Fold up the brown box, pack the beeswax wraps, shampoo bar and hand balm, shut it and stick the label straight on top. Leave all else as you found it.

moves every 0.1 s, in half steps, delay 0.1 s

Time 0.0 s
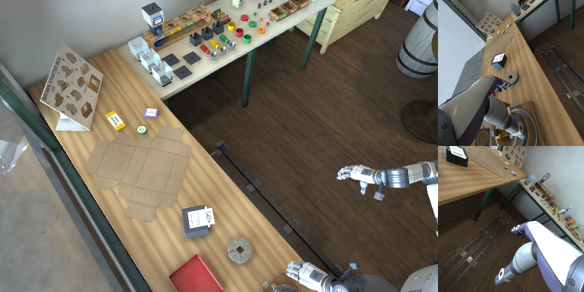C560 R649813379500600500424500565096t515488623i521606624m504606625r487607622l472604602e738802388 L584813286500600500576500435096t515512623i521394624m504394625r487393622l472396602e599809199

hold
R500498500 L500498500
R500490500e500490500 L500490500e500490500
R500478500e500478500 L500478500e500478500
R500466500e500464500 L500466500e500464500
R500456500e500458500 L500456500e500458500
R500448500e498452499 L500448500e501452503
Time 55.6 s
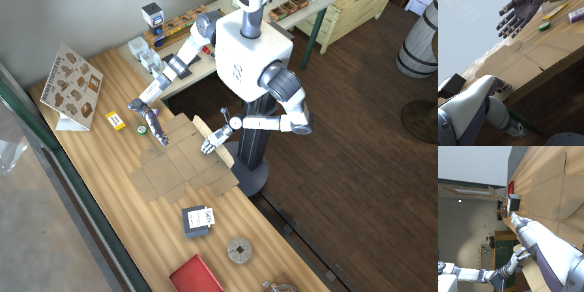C560 R440824468593467481497544410028t556604574i526639602m505654602r483642601l460622587e453795544 L494865460482598503585515550096t515510624i521401626m504394625r487396621l473400605e601796450

R560516547473478554500 Lm501512504
R560524547473480554500 Lm501513503
R558530546475482555500
R557536545476484556500
R554540541477486559500
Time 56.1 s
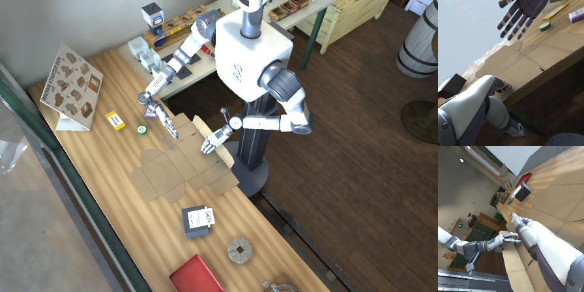C560 R456831481599513501498521402029t556604574i526640601m505654602r483642601l460622587e457792558 L494864460481598503585515550096t515510624i521401626m504395625r487396621l473400605e601797450

R548546537480484558500 L508528503m501513503
R540550535481482557500
R530552531481482557500
R521544523485484547500
R510526511492490528500
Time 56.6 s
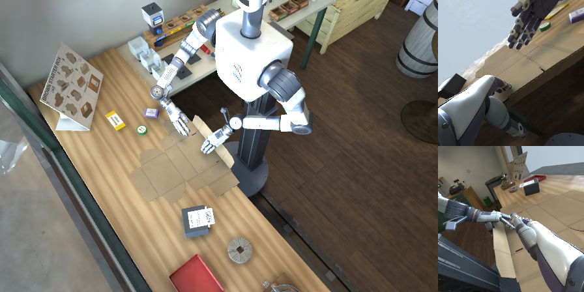C560 R466845491578562508508503400029t556604574i526641601m505654602r483642601l460622587e467788573 L494864460481598503585515550096t515510624i521401626m504395625r487396621l473400605e601797450

R501508503
Lm500514502
hold
hold
hold
hold
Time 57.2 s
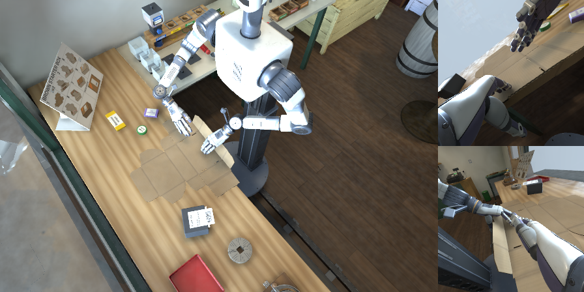C560 R466846491575565509509502400029t556604574i526641601m505654602r483642601l460622587e467787574 L494864460482598503585515550096t515510624i521401626m504396625r487396621l473400604e601797450

Lm501514503
Rl500501498
R498502499l500502497
Lm500515503
Rl499502497
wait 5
Ri500499500
Ri500503496 Lm501516503
hold
hold
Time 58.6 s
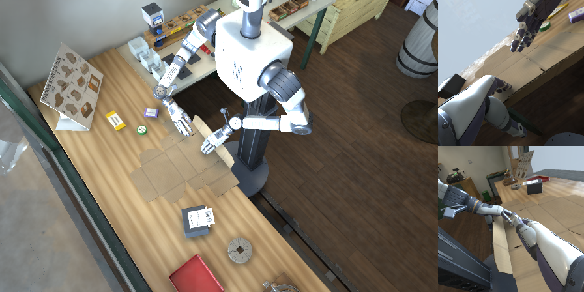C560 R467846491575565509509502400028t556604574i526639603m505654602r483642601l460621587e467787574 L494864460482598503586515550096t515510624i521400626m504396625r487396621l472399604e601797450

hold
hold
R497502498i500499500r500499500 Lm500516504
Ri501503496r500503496
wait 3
Ri500499500
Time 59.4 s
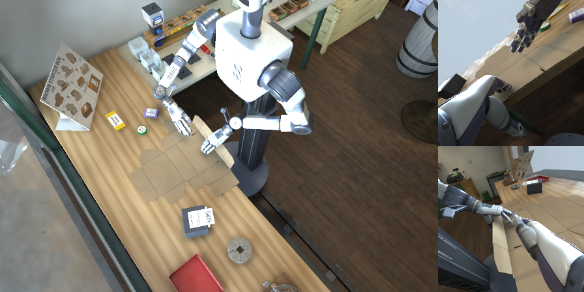C560 R466846491575565509509502400029t556604574i527641600m505654602r483642601l460621587e467788574 L494864460481598503585515550096t515510624i521400626m504396626r487396621l472399604e601797450

Ri500503496 Lm501516502
Ri500503496
hold
R494498498502502497500 Lm500516502
R475480494508508477500
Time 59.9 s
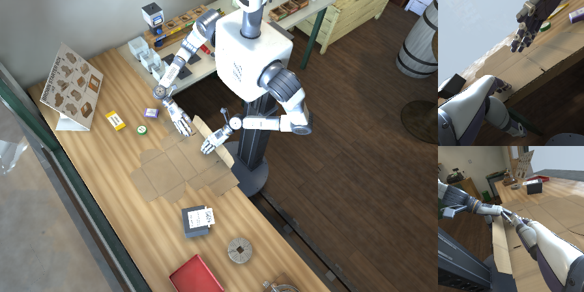C560 R466846491575565509509503400029t556604574i526640601m505654602r483642601l460622587e467788574 L494864460481598503585515550096t515510624i521400626m504396625r487396621l472399604e601797450

R453458489514514455500
R434446484520518439500
R429444488522518436500
R422448500523518437500
R414450517523518441500
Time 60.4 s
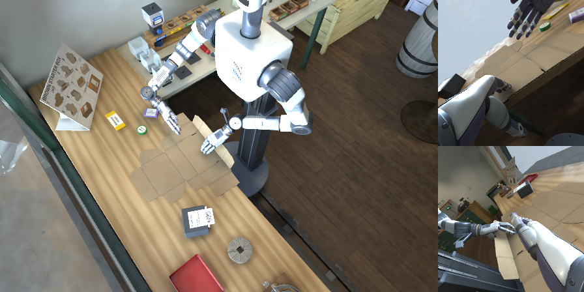C560 R455834489596528504500515401029t556604574i526640601m505654602r483642601l460622587e460789566 L494864460482598503586515550096t515510623i521400626m504397625r487396621l472398604e601797450

R402460535520518449500
R400470550517514461500
R415480553506506487500r500499500
R439484544493498515500r499503496
R475492524482492540500
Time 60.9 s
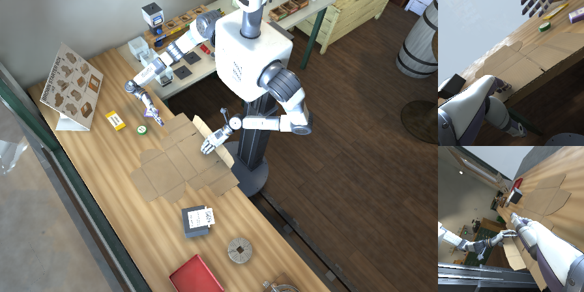C560 R433824498600498495495527404029t556604574i526641601m505654602r483640603l460622587e449786561 L494864460482598503586515550096t515510623i521400626m504396625r487396621l472398604e601797450

R507500507476488553500
R527504498472486560500e520484548 Lm501515503
R531504496470486562500r500503496
R531504496470486562500l500502497
R533506497472486563500l500501498
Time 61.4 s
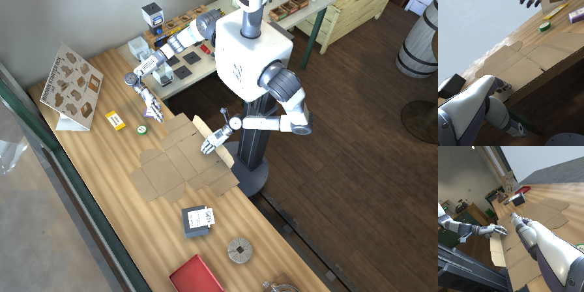C560 R435826500590544500499503400029t556604574i526641601m505654602r483642601l460622587e451782570 L494864460482598503586515550096t515510623i521400626m504396625r487396621l472398604e601797450

R534506498472486563500
R534508498470488562500l500502497
R534508498470488559500
R536510495472488560500l499502497 Lm500516503
R547512478474492552500l499502497
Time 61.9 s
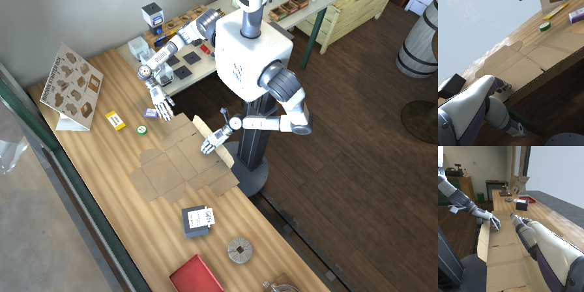C560 R443829499555583492515481403029t556604574i526641601m505654602r483642601l461621587e462778582 L494864460482598503585515550096t515510623i521400626m504396625r487396621l472398604e601797450

R556512457479500537500
R549508437491514499500
R539506423505524465500
R527506420515528443500
R523506422516528437500
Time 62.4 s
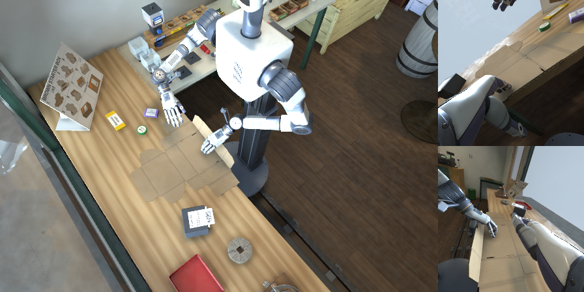C560 R455831486549586482507475403029t556604574i526641601m505654602r483642601l460621588e474782583 L494864460481598503586515550096t515510623i521400626m504395625r487396621l472398604e601797450

R522504428516526437500i500499500
R522504436515524443500i500503496
R514502459511516464500
R505502482
R498502496501502498500
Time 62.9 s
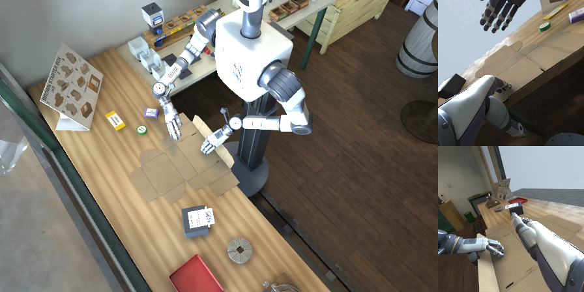C560 R461831471577560479481490402029t556604574i526640601m505654602r483642601l460621588e472792571 L494864460481598503586515550096t515510623i521400626m504396625r487396621l472398604e601797450

Ri501503496
R497500501
R480502506506508494500i500499500 L508516503t500492501i500508500m500516501r500512500l500509504
R447506514518522483500i500503496 L506498502506502490500m500513500
R416510520530536472500 L510478499503506492500t500493500i500501499m500505500r500505500l500505502
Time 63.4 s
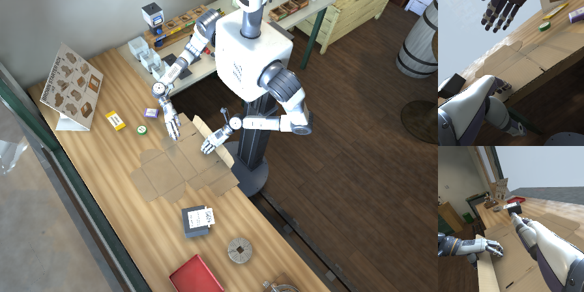C560 R459831472578558478477493403028t556604574i526639602m505654602r483642601l460621587e472792571 L494864460482598503586514550091t515506624i521404627m504396625r487402622l472404606e601797450

R401510525536544466500 L518460497496508495500t500495500i500500499m500505500r500505500l500506501
R402508528535544460500 L531454491489510495500t500495500i500502499m500505500r500505500l500505501
R407508527529542457500 L542456489483512494500t500494500m500505500r500505500l499504500
R415508522524536451500i500499500 L535470489484510495500t500494500i500505500m500505500r500505500l499500499
R424508519516532444500i501503496 L519484493t500495500i500506500m500505500r500505500l499497498
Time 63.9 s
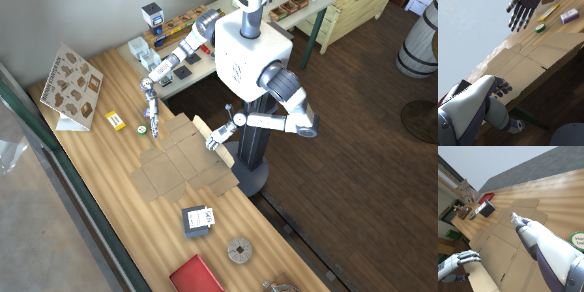C560 R436832477584539462449531420029t556604574i526641600m505654602r483642601l460621587e465788572 L501855458487599496590513541073t515497624i521408625m504408625r487410622l473417611e606794445

R435506513508530439500 Lt500495500i500506500r500505500
R449506510502526437500 Lt500495500i500505500m500505500r500505500l499494498
R457504508497522437500i500503496 Lt500495500i500506500m500505500r500505500l499492498
R462504507493522436500 Lt500495500i500506500m500505500r500505500
R466504505491522435500i500499500 Lt500495500i500505500m500505500r500505500
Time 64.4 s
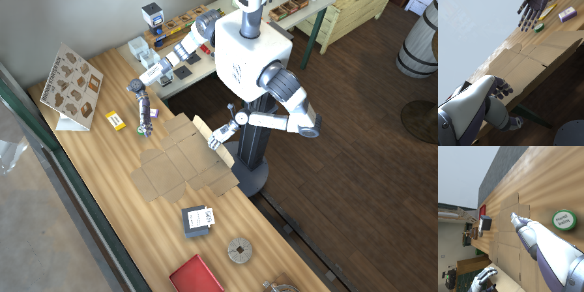C560 R421832480583495444458561433029t556604574i526641600m505654602r483642601l460622587e458790564 L502854458488599494591513540058t515489624i521417625m504415625r487418622l473414610e608793444

R469504504488520436500 Lt500496500i500505500m500505500r500505500
R469502504489520434500i501503495 Lt500496500i500505500m500505500r500505500
R470502502488520436500 Lt500496500i500505500m500505500r500505500
R472502503489520434500 Li500505500m500505500r500505500
R473500502491520435500i500504495 Lt500496500i500505500m500505500r500505500
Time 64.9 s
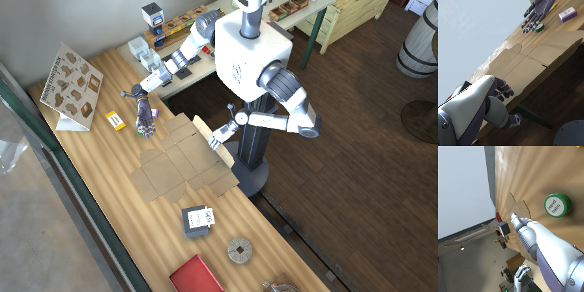C560 R412830480555449434484571432028t556604574i527640601m505654602r483642601l460622587e456794553 L502854458488599495591513540044t515483624i521425625m504423625r487426622l472410609e608793444

R479500503493516448500 Li500504500m500505500r500505500
R490500501495510473500 Lt499496500i500504500m500505500r500505500
R497500501i500499500l500502497 Lt499497500i500504500m500505500r500505500
R498500499500500500500i500503496 Lt500496500i501504500m500505500r500505500
Lt500496500i501504500m500505500r500505500
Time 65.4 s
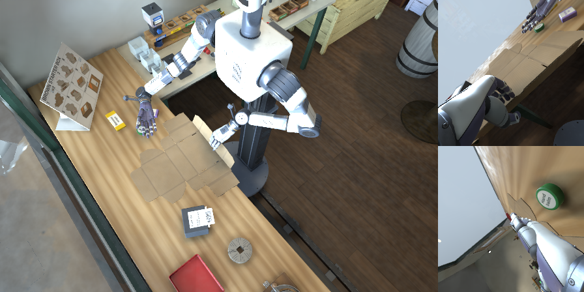C560 R408829480532434432498571430028t556604574i526639602m505654602r483642601l460622587e458796550 L502854458488599495590513540033t515479624i521431625m504431625r487433622l472410609e608793444

Lt500496500i500504500m500505500r500505500
Lt500496500i500504500m500505500r500505500
Lt500496500i500504500m500505500r500505500
Ri500499500 Lt500496500i500504500m500505500r500505500
Lt500496500i500504500m500505500r500505500
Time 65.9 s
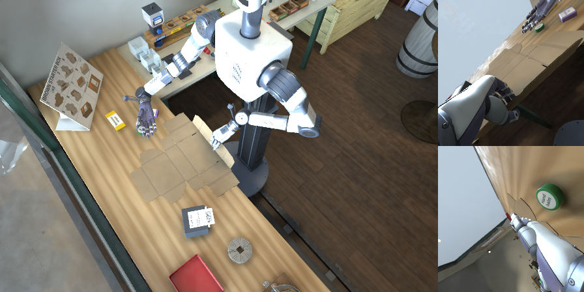C560 R408830480532434432498571430029t556604574i526641600m505654602r483642601l461622587e458796550 L502854458488599495591513540020t515473624i521437625m504438626r487441622l472410609e608793444

Ri501503496 Lt500496500i500505500m500505500r500505500
Ri501505494 Lt500496500i500505500m500506500r500506500
Lt500496500i500505500m500506500
Lt500496500i500505500m500506500
Lt500496500i500506500
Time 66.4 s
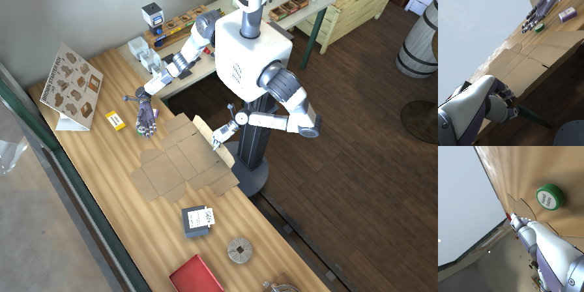C560 R408830480532434432498571430029t556604574i526640601m505654602r483642601l461622587e458796550 L502854458488599495591513540007t515467624i521444626m504446626r488448622l472410609e608793444

Rr500499500 Lt500496500i500505500
Rr500503496 Lt500499500i500502499r500502500
Lt500492497i499505497m500503498r500504500
Lt501484494i499509496m500505497
Lt502479491i499512495m500506496l500501500
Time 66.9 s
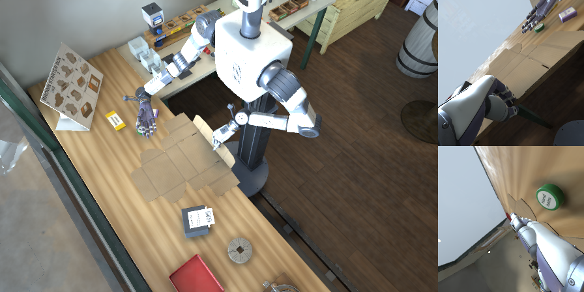C560 R408830480532434432498571430029t556604574i526641601m505654602r483642602l461622587e458796550 L502854458488599494590514540001t515464624i521447625m504449625r488451622l472410609e608793444

Lt502481492
Ri500499500 Lt502482493
Ri500503496 Ll500501500
Ll500502501
hold
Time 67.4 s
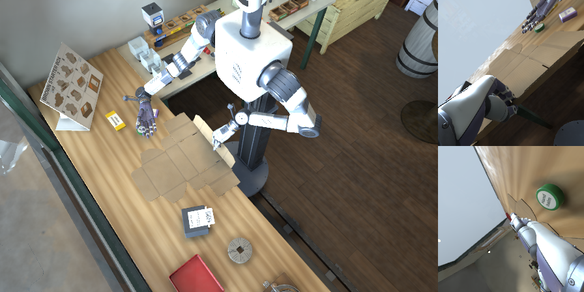C560 R408830480532434432498571430028t556604574i526639602m505654602r483642601l461622587e458796550 L502854458487599494590514540000t516462623i522447625m504450625r487453622l472412609e608793444

hold
Li498512495l501499500
R502498501i500499500
Ri501503496
hold
hold
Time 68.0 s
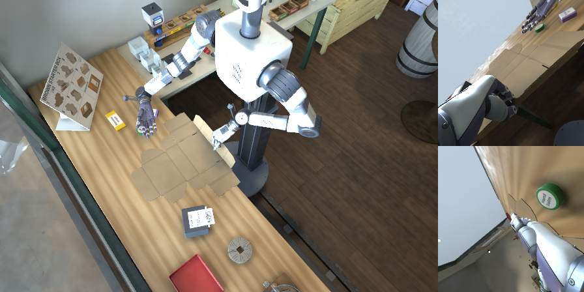C560 R408829480532434432498571430028t556604574i526639603m505654602r483642601l461622587e458796550 L502854458487599495590514540000t516462623i520447625m504450625r488453622l473412610e608793444

R499506497 L501508503492498509500
R498510496i500499500 L500514507487496518500
R497514493500498500500i500503496 L504518512483496523500
R497514493i500503496 L505518510483498523500t501483493m501505498r501503498l500498499
R496514491500498500500r500499500l500501498 L506520509483500523500
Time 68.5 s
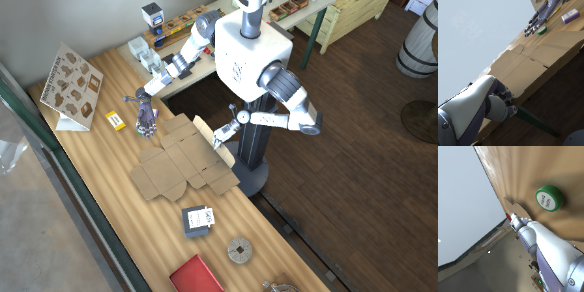C560 R408831480532434432498571430028t556604574i527639602m505654602r483642601l460622586e457796548 L502855459478597487588525541000t515462623i520448625m504450625r488453622l473412610e610792448

R496514491500498500500r499503496 L506522509484500521500
R495514492l499502497 L509522508484500521500
R496514495500498500500l499502497 L507520507484500521500t501482493r500501499
L504514505489500514500
R499504497r500503496 L501506503
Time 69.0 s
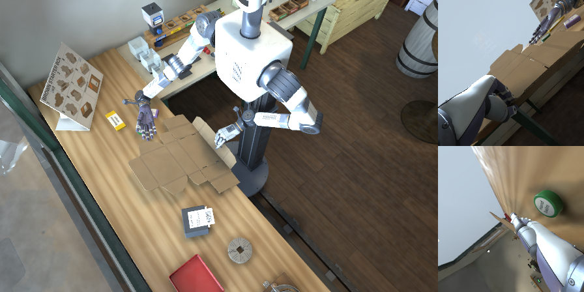C560 R407834478533434433499571430029t556604574i526640601m505654602r482642602l460621587e452795542 L504860460461588474581546536000t515463623i520448625m504450625r488454621l473413610e610792447

hold
hold
hold
R510500473
R521500445
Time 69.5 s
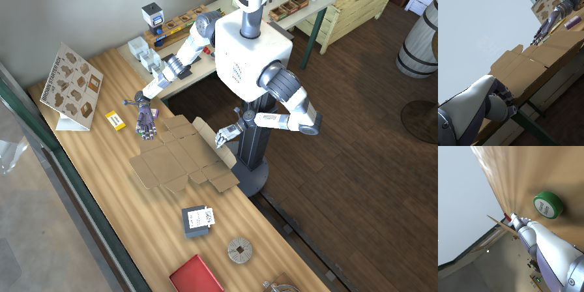C560 R407835478533434433500571430029t556604574i526640601m505654602r483642601l460621587e452795541 L504860460459587472580549535000t515463623i520448625m504450625r488454621l473413610e609792447

R531500425 Lt502482493r499500500
R531500425
R530500422
R529500424
R527502427e515510476
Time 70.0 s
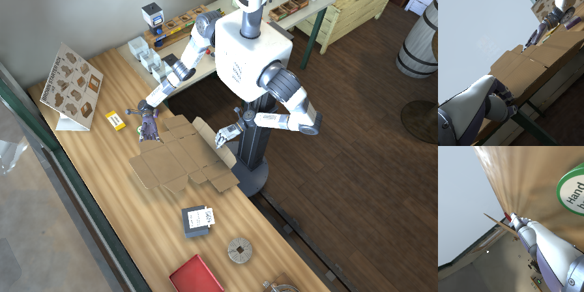C560 R414835459534434433500571430029t556604574i526641601m505654602r483642601l460621587e458799537 L504860461459587472580549535000t515463623i520448625m504450625r487454621l472413610e609792447

R526500433e510506476 L498500499
R517498459496498507500e499502476 L495496497505500492500
R507498485491496514500 L493490493512500484500
R500498500489496517500 L491484492514500481500
R501496503489496517500t499501500 L491482492514500481500
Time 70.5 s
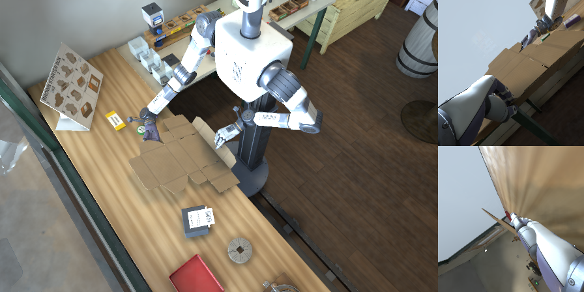C560 R419835449538433436497568427029t556604574i526641601m505654602r483642601l460621587e459800530 L503859460465591477583542537000t515463623i520448625m504450625r487454621l471413610e610792449

R502496501493498512500 L490482494516500479500
L493484493514500481500
R500500500 L495490497510500488500t501482493m500504498r501501500
Rt501500500
hold
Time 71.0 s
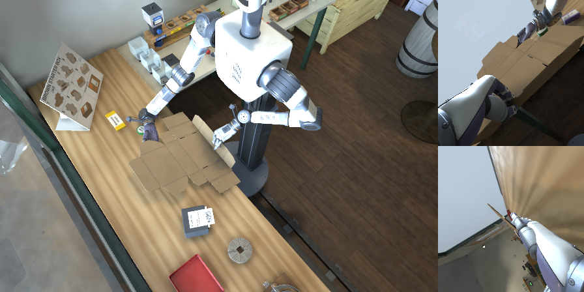C560 R419834449543433439493565424028t555604574i526641601m505654602r483642601l460622587e457799528 L502856459478597487588525541000t515463623i520448625m504450625r488454621l472413610e611791452

Rt501499500
hold
Lt501491497i500506498m500502499l500499500
Rt498501500i500499500 Lt501500500i500501500m500501500r499500500l499500500
Ri500503496 Lt500502500i500498500m500498500r500498500l500498499
Rt498501500 Lt500504500i500495500m500496500r500496500l500496499
Rt501500500 Lt499510500i500487500m500488500r500485500l501491497
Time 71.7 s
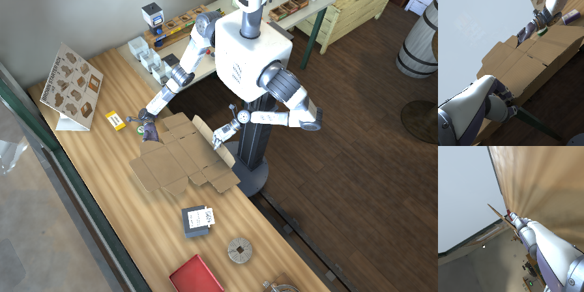C560 R419834449543433439493565424027t556604574i526639603m505654602r483642601l460622587e457799527 L502856459478597487588525541001t516465624i520447626m504450625r487454621l472413610e610791452

Rt501500500 Lt500525500i500477500m500478501r499470501l500488495
Lt500534500i500472500m500467500r499465501
Ri500499500 Lt500537499i500464500m500464501r500459500l501494497
Rt501499500i501503496 Lt500526499i500469499m500472501r499468500
Lm500478499r501479499l500494497
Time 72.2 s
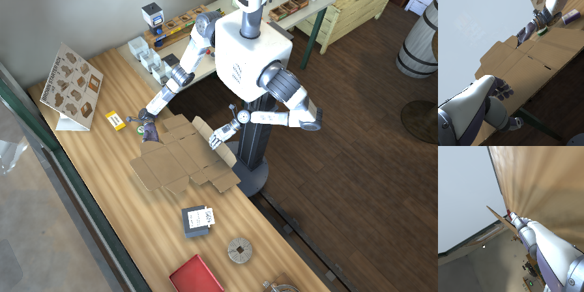C560 R419834449543433439493565424028t556604574i526640601m505654602r483642601l460622587e457799528 L502856459478597487588525541068t515498625i520415626m504416626r487415623l472402606e610791452

Rt499500500
Lr501497499l499497498
Ri500499500 L497500501502500501500i501498499
Rt499500501i500503496l500502497 L493502503503498502500
Rt499500501i500503496 L491506504503498502500
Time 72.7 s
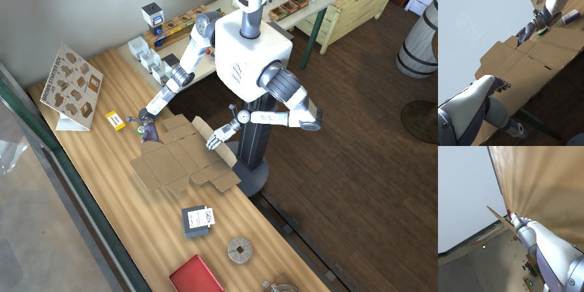C560 R419834449543433439493565424028t555604574i527640601m505654602r483642601l460622587e457799528 L502856459478597487588525541096t515512623i521397625m504394625r488394621l472398603e610791452

L491506504505498503500
L491506504505498503500
L491506504506498502500
Rt501500500l499502497 L491506504506498502500
L491506504505498503500
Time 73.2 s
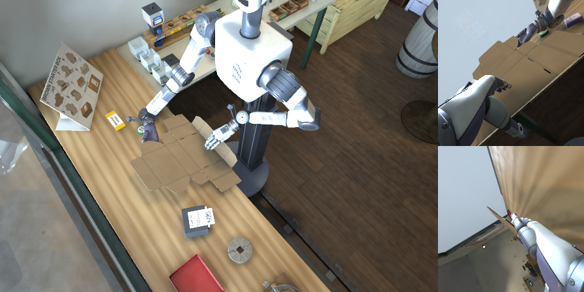C560 R419834449543433439493565424028t554604575i526640601m505654602r483642601l461622587e457799528 L499857460476597491586525544096t515512623i521399626m504394625r488393621l472399604e609792452

Rt501500500 L491506504505498503500
Rt501500499 L491506504505498503500
Rt502500500 L491506504506498502500
L490506505506498502500
Rt499500500 L490506505505498503500
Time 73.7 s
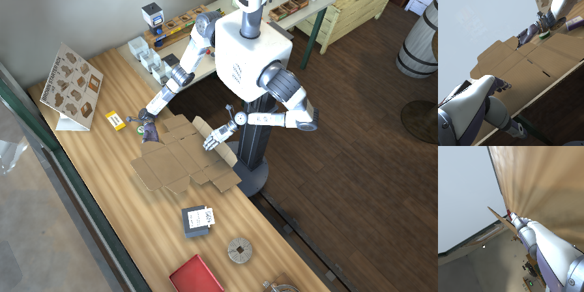C560 R419834449543433439493565424028t556604574i526640601m505654602r483642601l460622587e457799528 L497859461474596495585525546096t515512623i521399626m504394625r488393621l472399604e607793453

Rt501500500 L491506504505498503500
Rt499500500 L493506503503498502500
L494506501501498503500
L497506501
L500506500498500503500
